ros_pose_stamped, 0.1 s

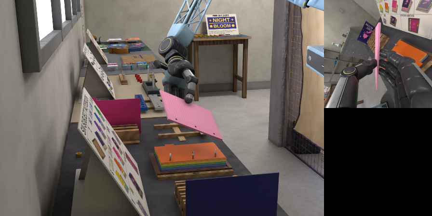R 630 279 199, -21 86 -47, 57 -28 -77, 0, tips 0 -13 175, 30 9 178, 0 10 178, -30 10 178. Camera 561 1594 526, 11 -96 -26, -99 -10 -2
pose: {position: {x: 0.6297, y: 0.2786, z: 0.1987}, orientation: {x: -0.797, y: -0.315, z: -0.071, w: 0.510}}
gripper: {position: 0.0000}
thumb: {thumb_x: 0.0000, thumb_y: -0.0127, thumb_z: 0.1748}
index: {index_x: 0.0303, index_y: 0.0092, index_z: 0.1778}
middle: {middle_x: 0.0000, middle_y: 0.0098, middle_z: 0.1776}
ring: {ring_x: -0.0303, ring_y: 0.0103, ring_z: 0.1779}

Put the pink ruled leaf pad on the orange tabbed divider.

pose: {position: {x: 0.6336, y: 0.2616, z: 0.1586}, orientation: {x: -0.801, y: -0.202, z: -0.002, w: 0.564}}
thumb: {thumb_x: 0.0000, thumb_y: 0.0063, thumb_z: 0.1655}
index: {index_x: 0.0303, index_y: -0.0003, index_z: 0.1740}
middle: {middle_x: 0.0000, middle_y: -0.0002, middle_z: 0.1735}
ring: {ring_x: -0.0303, ring_y: -0.0002, ring_z: 0.1735}
